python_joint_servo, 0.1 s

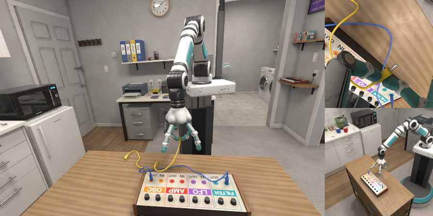R joints 29 41 89 3 44 -99, 614 -291 156, 12 -2 -99, 37 93 3, 66, tips 0 -8 131, 112 -36 129, 7 11 133, -59 82 137, -111 -36 130. Torso joints 788. Base. Camera 1172 -397 505, -94 7 -33, 10 99 -7
arm.servo_j([0.500, 0.715, 1.552, 0.057, 0.762, -1.732])
arm.gripper.move(0.066)
arm.move_thumb(0.000, -0.008, 0.131)
arm.move_index(0.112, -0.036, 0.129)
arm.move_middle(0.007, 0.011, 0.133)
arm.move_ring(-0.059, 0.082, 0.137)
arm.move_little(-0.111, -0.036, 0.130)
torso.move(0.788)
base.move(0.000, 0.000, 0.000)

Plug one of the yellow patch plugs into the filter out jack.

arm.servo_j([0.474, 0.779, 1.483, 0.073, 0.724, -1.673])
arm.gripper.move(0.053)
arm.move_thumb(0.000, 0.003, 0.120)
arm.move_middle(0.000, -0.005, 0.120)
arm.move_ring(-0.062, 0.085, 0.135)
arm.move_little(-0.112, -0.037, 0.130)
